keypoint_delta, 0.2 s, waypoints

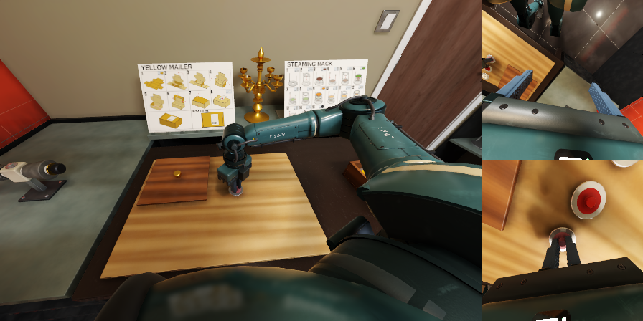R -18 450 360, 0 100 0, 65 0 76, 14. L -320 64 2, 0 100 0, -87 0 -50, 110. Base. Head -30 42. Camera 483, 0 67 74, 100 0 0

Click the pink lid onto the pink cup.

R500498500509500510491500490 B500500500 E501500
